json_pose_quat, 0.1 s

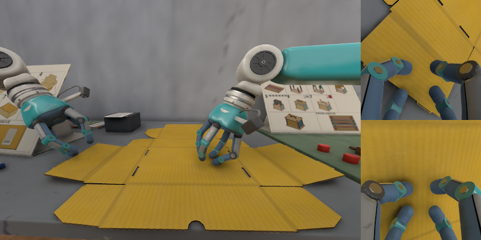R 437 -68 21, 1 41 -91, 71 64 30, 30, tips 0 -21 122, 23 0 123, 0 22 123, -22 0 123. L 443 239 48, 0 -64 -77, -1 -77 64, 43, tips 0 23 123, 22 0 123, 0 -33 126, -23 0 123. Base. Head 0 12. Camera 171 1 163, 98 0 -21, 0 -100 0
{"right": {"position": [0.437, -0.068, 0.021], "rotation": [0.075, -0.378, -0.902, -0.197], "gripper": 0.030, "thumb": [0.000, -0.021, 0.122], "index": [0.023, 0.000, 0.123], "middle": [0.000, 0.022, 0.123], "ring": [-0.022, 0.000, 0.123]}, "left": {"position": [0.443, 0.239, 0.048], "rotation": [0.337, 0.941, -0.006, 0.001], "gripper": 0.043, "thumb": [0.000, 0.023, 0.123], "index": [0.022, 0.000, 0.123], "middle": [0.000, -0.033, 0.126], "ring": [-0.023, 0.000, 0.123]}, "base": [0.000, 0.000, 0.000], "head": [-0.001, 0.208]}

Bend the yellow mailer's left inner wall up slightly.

{"right": {"position": [0.436, -0.069, 0.008], "rotation": [0.079, -0.380, -0.901, -0.194], "gripper": 0.048, "thumb": [0.000, -0.040, 0.127], "ring": [-0.038, 0.000, 0.127]}, "left": {"position": [0.443, 0.223, 0.066], "rotation": [0.341, 0.940, -0.007, 0.001], "gripper": 0.029, "thumb": [0.000, 0.023, 0.124], "middle": [0.000, -0.018, 0.122], "ring": [-0.023, 0.000, 0.124]}}
